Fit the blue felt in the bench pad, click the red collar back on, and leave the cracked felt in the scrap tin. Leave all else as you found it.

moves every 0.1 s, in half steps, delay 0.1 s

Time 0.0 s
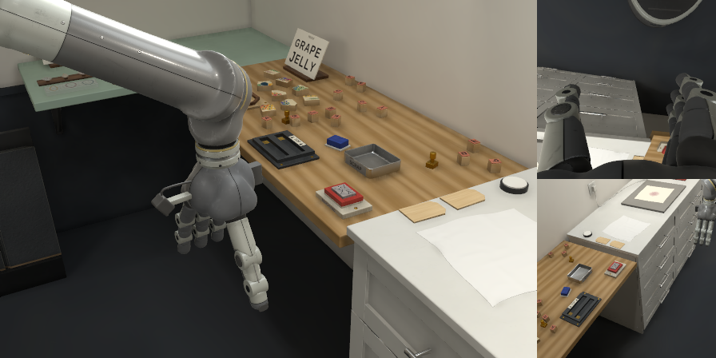C529 R484638435500600500446500584152t500408676i530590678m500590678r470590678e391537429

hold
B502500500
B507500501
B514500503
B522500505
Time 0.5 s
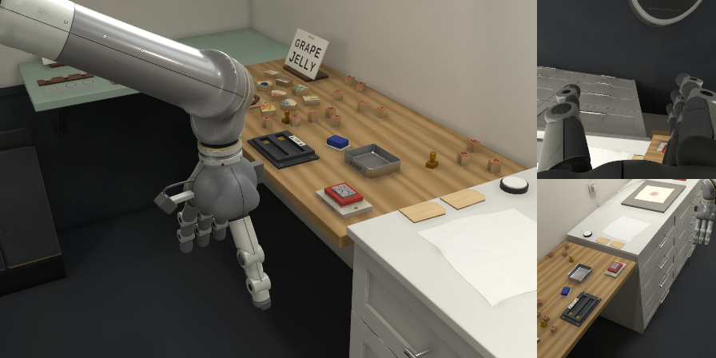C529 R486638436500600500446500584152t500408676i530590678m500590678r470590678e392537430

B529500506
B535500508
B541500509
B547501510
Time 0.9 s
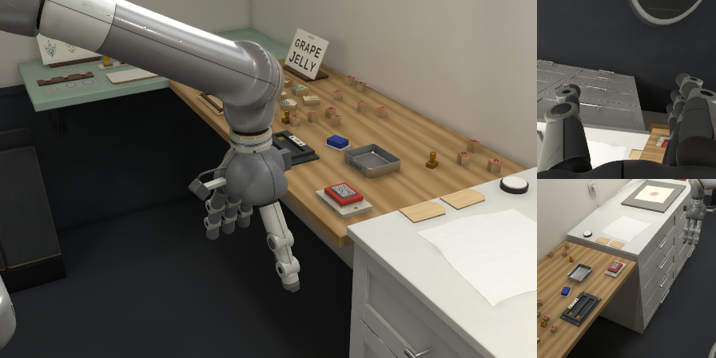C529 R499638448500600500444500583152t500408676i530590678m500590678r470590678e406537440

B553501511
B557501510
B561501511
B564501512
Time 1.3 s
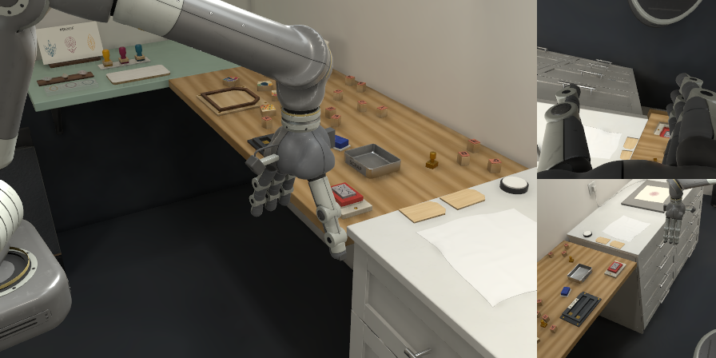C529 R519638468500600500441500581152t500408676i530590678m500590678r470590678e426537457

B566501512
B568501513
B570501514
B571501514
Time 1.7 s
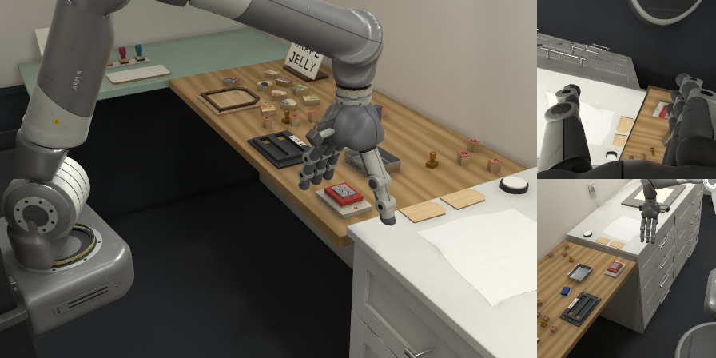C529 R539638489500600500438500579152t500408676i530590678m500590678r470590678e444537472

B570501514
B568501513
B566501513
B564501512
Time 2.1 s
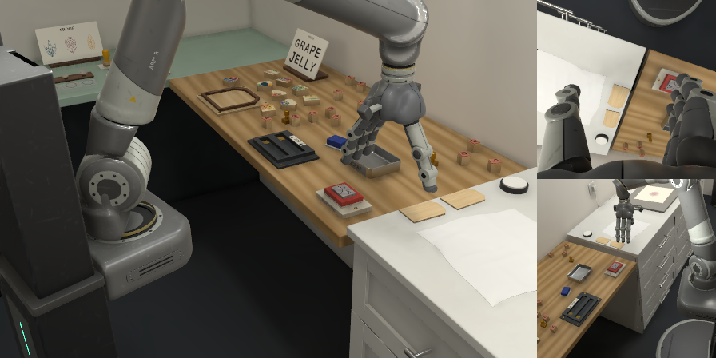C529 R562638515500600500435500576152t500408676i530590678m500590678r470590678e468537493

B561501512
B557501511
B552500510
B547500508
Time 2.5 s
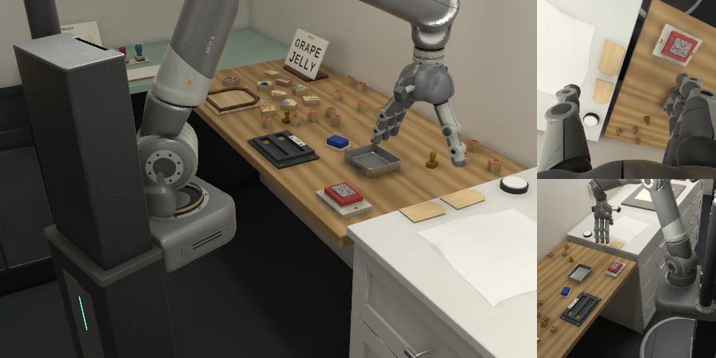C529 R581638538500600500432500573152t500408676i530590678m500590678r470590678e488537514

B542500509
B535500509
B528500507
B522500505
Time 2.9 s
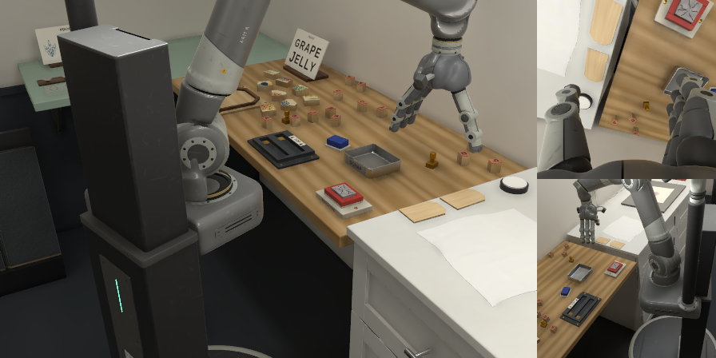C529 R592638554500600500430500572152t500408676i530590678m500590678r470590678e501537528

B515500503
B508500502
hold
hold
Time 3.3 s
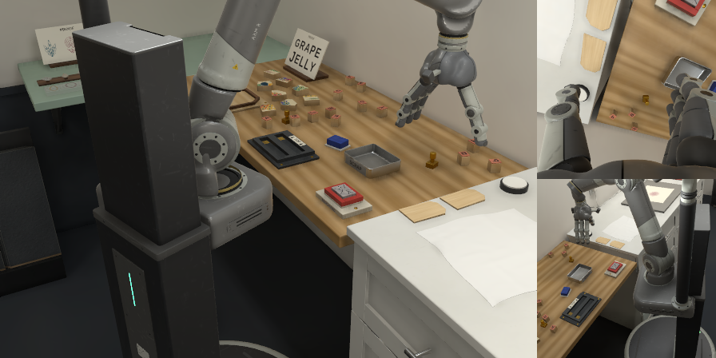C529 R596638559500600500430500571152t500408676i530590678m500590678r470590678e506537533

hold
hold
R490504499500510500500t500504500i500496500m500496500r500496500
R477508497500522500500t500512500i500488500m500488500r500488500
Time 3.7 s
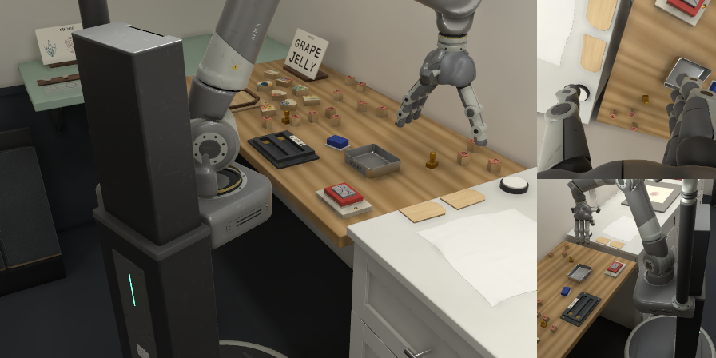C529 R595638558500600500432500573152t500408676i530589678m500589678r470589678e505536533

R464514494500538500500
R451520492502552499500t500510499i500490499m500490499r500490499
R446524490502556499500t500508499i500490499m500490499r500490499
R444522491500558500500t500507500i500489500m500489500r500489500
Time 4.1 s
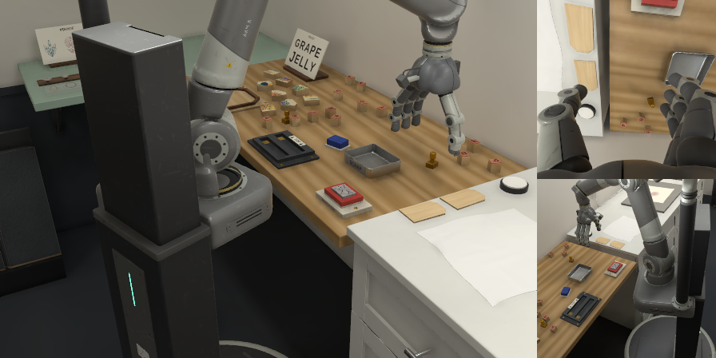C529 R585643557501600501462500593129t500422676i530574678m500574678r470574678e497534533

R445522493501558502500t500506500i500488500m500488500r500488500
R446524490503558501500t500507500i500488500m500488500r500488500
R444524489500560500500t500507500i500495500m500495500r500495500
R444522491500558500500t500508499i500495500m500495500r500495500
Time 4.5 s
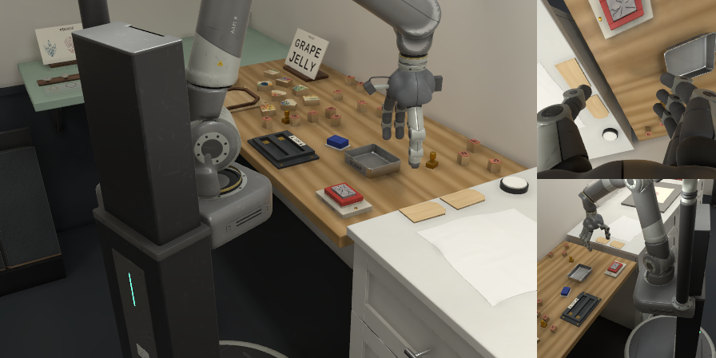C529 R574647555501600501502499600110t500428676i530562678m500562678r470562678e491532532

R445522493501558502500t500509499
R444524491501558502500t500501500i500497500m500497500r500497500
R444524491501558502500t500516501i500489500m500489500r500489500
R444522491500558500500t500504500i500499500m500499500r500499500
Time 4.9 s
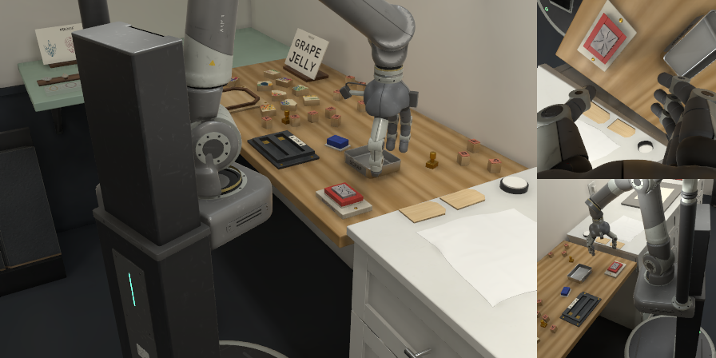C529 R562653553501600501545498589101t500435676i530559678m500559678r470559678e482530530

R446522490500558500500t500516500i500493500m500493500r500493500
R448522491503556501500t500498499i500505500m500505500r500505500
R454520493503550501500
R462516495500540500500
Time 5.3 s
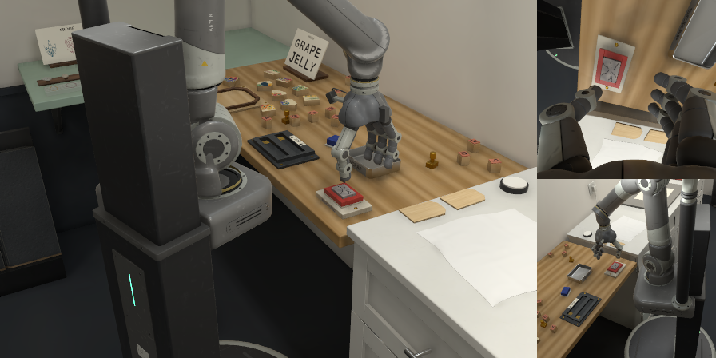C529 R550658551502600502579497561087t500444676i530555678m500555678r470555678e473529528

R475510496500528500500
R485506498500516500500t500498500
R492504498501508502500
hold
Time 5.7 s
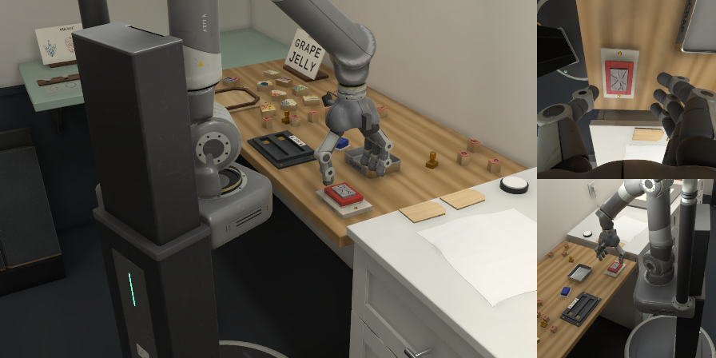C529 R545660550502600501589497545095t500440676i530558678m500558678r470558678e469529527

hold
hold
hold
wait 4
R489512497t500505500i500495500m500495500r500495500
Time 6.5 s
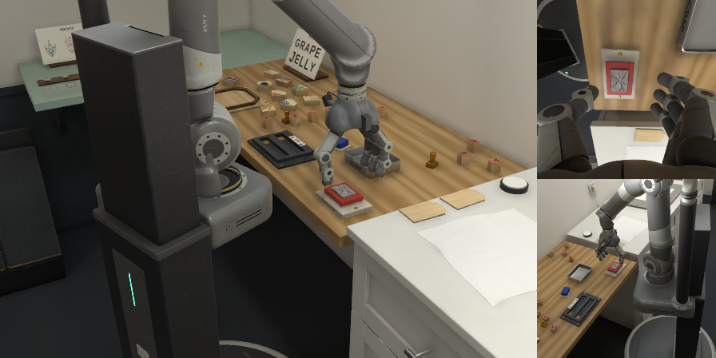C529 R545660550502600502589497545095t500440676i530558678m500558678r470558678e469529527

R478526494
R482542497499500498500i500495500m500495500r500495500
R492550498t500503500i500495500m500495500r500495500
R499544498i500495500m500495500r500495500
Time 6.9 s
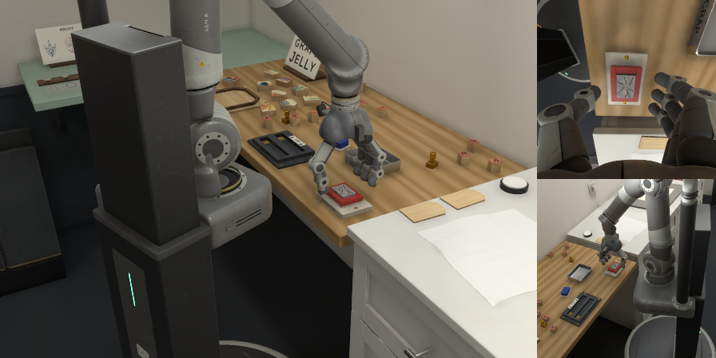C529 R541668550503600501589497545086t500444676i530553678m500553678r470553678e473529528

R500528500t500504500i500495500m500495500r500495500
R498514501500500500500t500505500i500495500m500495500r500495500
Rt500505500i500495500m500495500r500495500
Rt500505500i500495500m500495500r500495500
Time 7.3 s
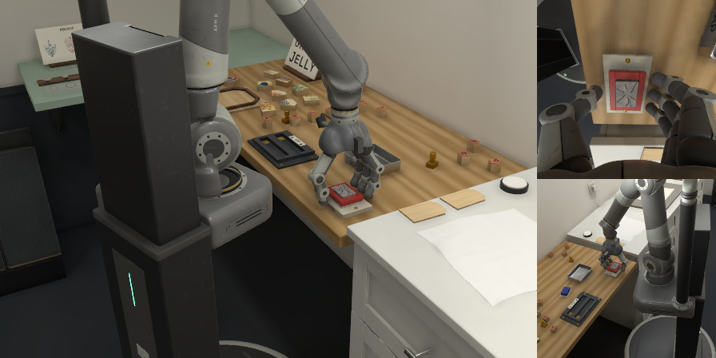C529 R541673550502600501590498544077t500447676i530548678m500548678r470548678e477530529

Rt500505500i500495500m500495500r500495500
Rt500505500i500495500m500495500r500495500
Rt500505500i500495500m500495500r500495500
Rt500505500i500495500m500495500r500495500
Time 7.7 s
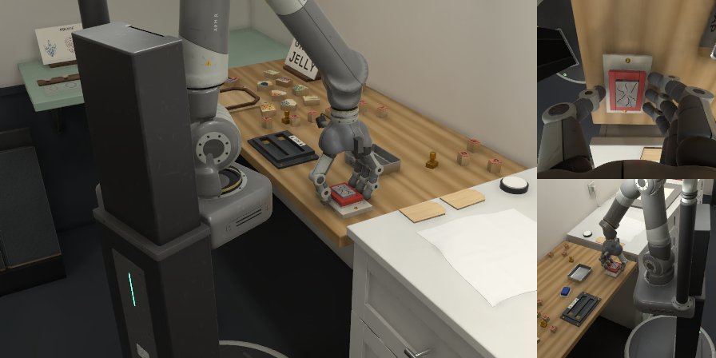C529 R541672550502600501589497545066t500453676i530542678m500542678r470542678e477530529

Rt500505500i500495500m500495500r500495500
Rt500505500i500495500m500495500r500495500
Rt500505500i500495500m500495500r500495500
Rt500505500i500500499m500500499r500501500
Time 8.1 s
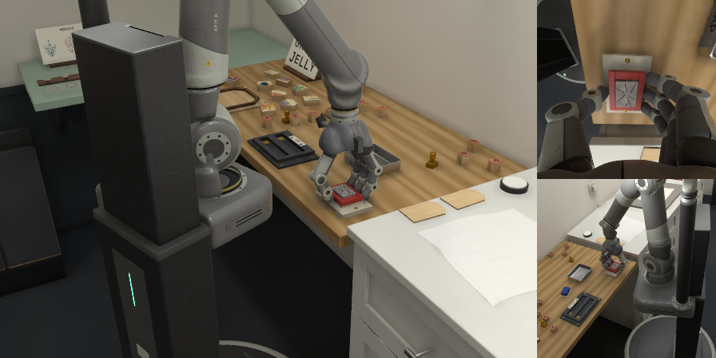C529 R541672550502600501589497545056t500458676i530537678m500537678r470537678e477530529

Rt500501500i500499500m500499500r500499500
Rt500515496i500492498m500492498r500492498
Rt500529491i500483496m500482496r500482496
Rt500539485i500477494m500477494r500477494
hold
Rt500539485i500477494m500477494r500477494
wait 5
R499496498
hold
hold
R500494500
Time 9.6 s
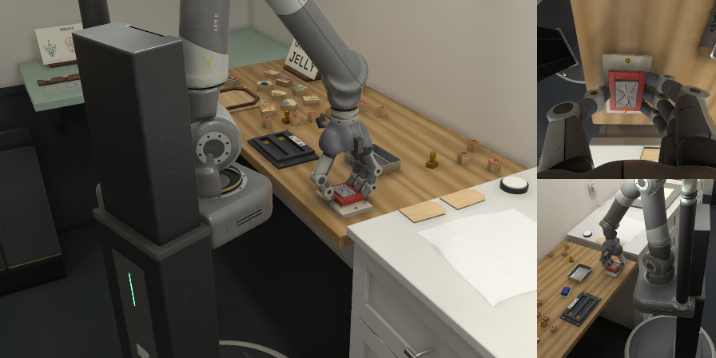C529 R541673550503600501589497545051t500461675i530536678m500536678r470536678e477530529

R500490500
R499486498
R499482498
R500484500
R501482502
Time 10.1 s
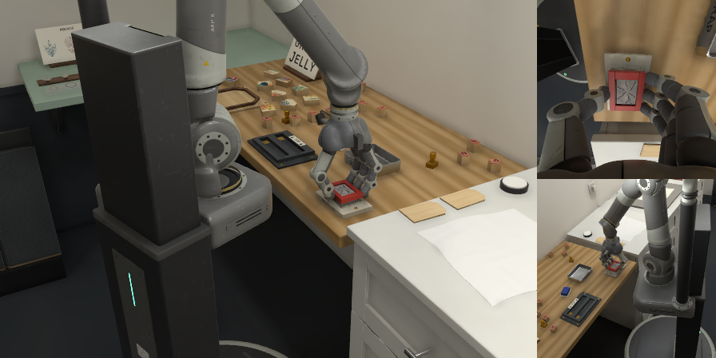C529 R541670549503600501589497545051t500461675i530536678m500536678r470536678e474529528

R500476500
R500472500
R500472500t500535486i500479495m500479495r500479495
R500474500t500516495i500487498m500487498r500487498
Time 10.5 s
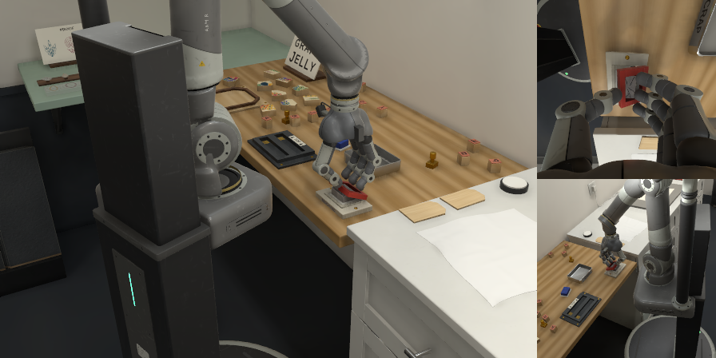C529 R541665550503600501589497545007t500489666i530518673m500519673r470519674e470529527

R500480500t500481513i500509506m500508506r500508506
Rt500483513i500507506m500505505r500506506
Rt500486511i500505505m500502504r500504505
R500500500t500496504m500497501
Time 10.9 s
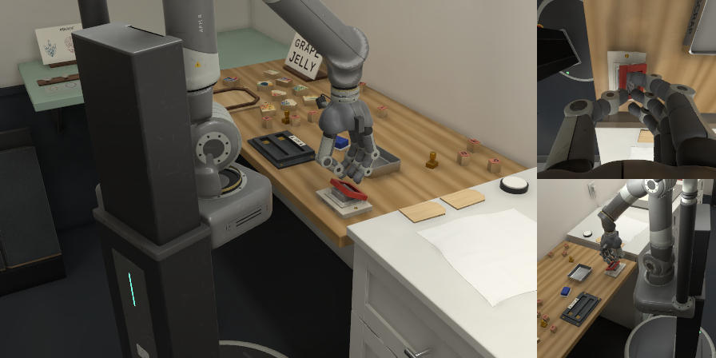C529 R541661550503600501589497545008t500487672i530518677m500519677r470517677e466529526

Rt500486501i500510500m500509500r500510500
Rt500479501i500519500m500519500r500520500
Rt500472500i500527500m500527500r500527500
Rt500471500i500527500m500527500r500528500
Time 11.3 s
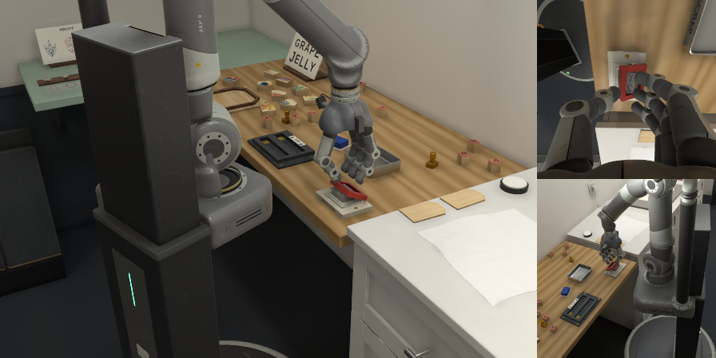C529 R541661550502600501589497545037t500470676i530529678m500530678r470529679e466529526

hold
hold
hold
hold
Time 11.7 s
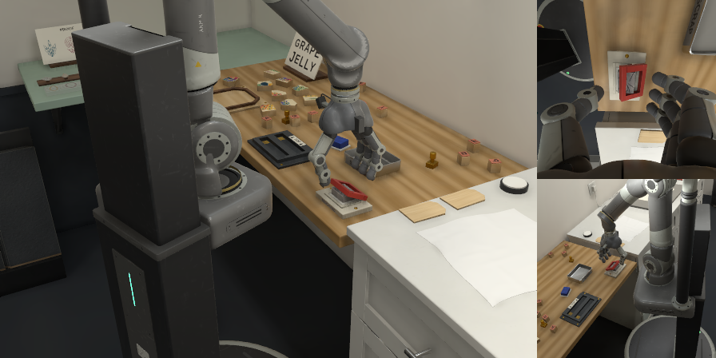C529 R541661550502600501589497545080t500447676i530551678m500551678r470551678e466529526

Rt500499500
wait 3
R507500503497500507500t500505500i500495500m500495500r500495500
R514500508491500517500
R524504513485500530500t500505500i500495500
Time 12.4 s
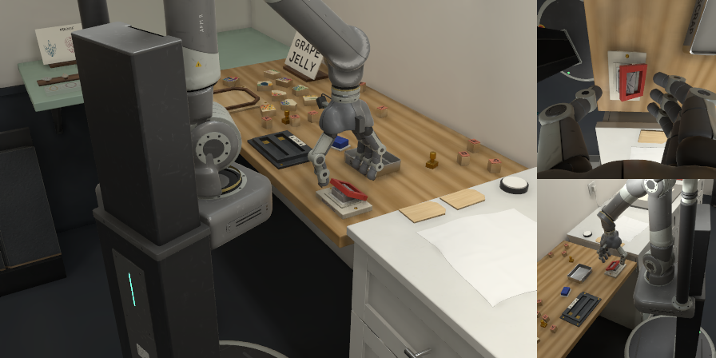C529 R542661550501600500590499545082t500446676i530551678m500551678r470552678e468529527

R531508517481498539500t500505500i500495500m500495500r500495500
R530514515480498540500t500505500i500495500m500495500r500495500
R523522512481500539500t500505500i500495500m500495500r500495500
R510528506487500529500t500505500i500495500m500495500r500495500
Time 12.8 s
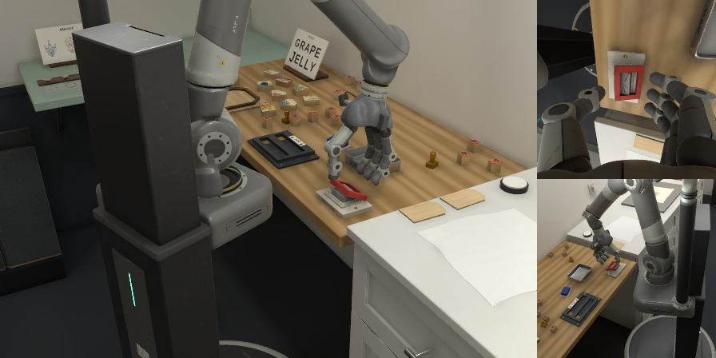C529 R547663553471594485584533543069t500452676i530544678m500544678r470545678e500535537

R499532498491500517500t500505500i500495500m500495500r500495500
R490526494t500505500i500495500m500495500r500495500
R491520496t500505500i500495500m500495500r500495500
R493512497t500505500i500495500m500494500r500494500
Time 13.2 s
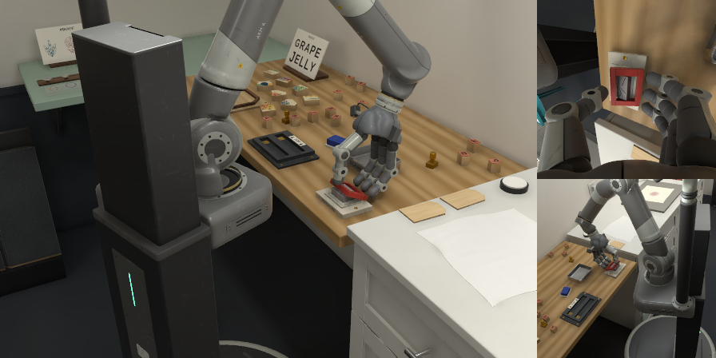C529 R547668553460589480580545541059t500457676i530539678m500540678r470540678e508538540

R497504499500500500500t500505500i500495500m500494500r500494500
Rt500501500i500499500m500499500r500499500
Rt500507498i500497499m500497499r500497499
Rt500514496i500494498m500494498r500495498
